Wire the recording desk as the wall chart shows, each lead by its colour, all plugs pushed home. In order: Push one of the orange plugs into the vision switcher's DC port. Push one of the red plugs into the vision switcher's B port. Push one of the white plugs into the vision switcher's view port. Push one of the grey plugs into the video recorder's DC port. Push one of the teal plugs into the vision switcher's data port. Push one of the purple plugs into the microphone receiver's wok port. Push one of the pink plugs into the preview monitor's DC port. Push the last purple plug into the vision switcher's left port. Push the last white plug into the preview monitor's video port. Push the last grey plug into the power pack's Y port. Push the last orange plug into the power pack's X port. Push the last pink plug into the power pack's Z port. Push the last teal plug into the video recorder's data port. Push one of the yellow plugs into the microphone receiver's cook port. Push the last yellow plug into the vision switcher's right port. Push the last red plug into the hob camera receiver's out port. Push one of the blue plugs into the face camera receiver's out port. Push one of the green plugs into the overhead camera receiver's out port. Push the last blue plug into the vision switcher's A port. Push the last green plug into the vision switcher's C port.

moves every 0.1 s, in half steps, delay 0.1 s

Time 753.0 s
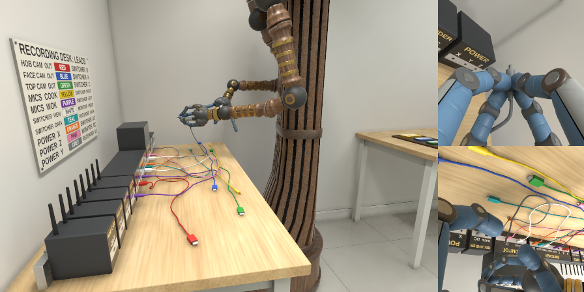C514 R492570667454582465502461408033t500474662i646500658m500526663r354500657e627506702 L441555642408510538485402490009t500512677i512500675m503484679r485503678e584524550

R512554583528524494500 L401486523478484505500
R519558581525522490500 L403498525476482502500
R523558577523520490500e502506464 L410512528472482498500
R522546561520516493500 L426530531469484492500
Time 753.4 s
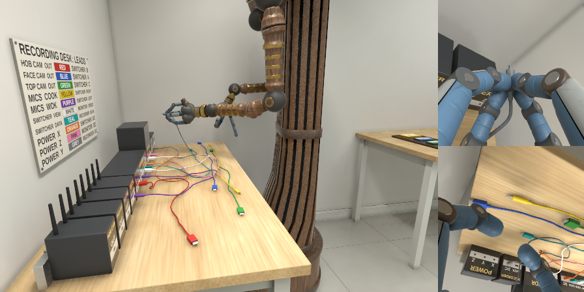C514 R494582686454588489484480403033t500474662i646500658m500526663r354500657e630505696 L419552647403510524491401506009t500512677i512500675m503484679r485503678e562528560

R517530539514512495500 L446546532469484488500
R511514519508506495500 L468556532469488486500
L486560531469490484500
L502566528467492482500
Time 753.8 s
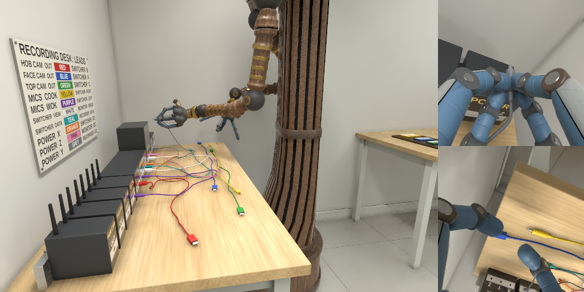C514 R498590696458591502476491403033t500474662i646500658m500526663r354500657e630506692 L406562654402520509484405528009t500512677i512500675m503484679r485503678e541526569

R502500498 L512566523467494480500
L519566519469496480500
L523564514469498480500
L527560510469498482500
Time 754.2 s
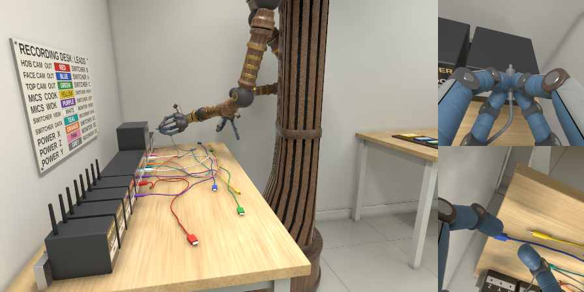C514 R498590696458591503475491403033t500474662i646500658m500526663r354500657e630506691 L408579659406534496469420551009t500512677i512500675m503484679r485503678e528522579

L524556506469498484500
L506552500477498488500
L486544495489498491500
L480532495496500494500
